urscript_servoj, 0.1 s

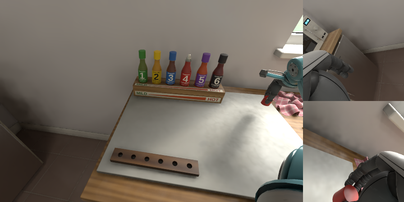R joints -16 51 71 108 32 -98 38, 271 -717 100, 2 -5 -100, 26 -96 6, 24, tips 15 27 125, 24 66 125, 7 66 126. L joints 121 84 -53 118 96 -106 34, 402 398 323, 0 0 -100, -100 0 0, 96, tips 15 12 123, 21 -106 124, 4 -106 125. Torso joints 183. Base. Head -36 39. Camera 194 -50 446, 63 -45 -63, -58 -81 0
servoj([-0.2861, 0.8836, 1.2476, 1.8887, 0.5561, -1.7122, 0.6648]) # right
rq_move(190) # right
set_thumb([0.015, 0.027, 0.125]) # right
set_index([0.024, 0.066, 0.125]) # right
set_middle([0.007, 0.066, 0.126]) # right
servoj([2.1132, 1.4646, -0.9267, 2.0521, 1.6763, -1.8461, 0.5909]) # left
rq_move(0) # left
set_thumb([0.015, 0.012, 0.123]) # left
set_index([0.021, -0.106, 0.124]) # left
set_middle([0.004, -0.106, 0.125]) # left
set_torso([0.183])
set_base([0.000, 0.000, 0.0000])
set_head([-0.6198, 0.6762])

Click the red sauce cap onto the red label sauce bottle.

servoj([-0.2607, 0.9897, 1.2091, 1.9678, 0.5972, -1.8557, 0.7876]) # right
rq_move(230) # right
set_thumb([0.016, 0.038, 0.122]) # right
set_index([0.024, 0.061, 0.124]) # right
set_middle([0.006, 0.058, 0.123]) # right
set_base([0.000, 0.000, -0.0002])
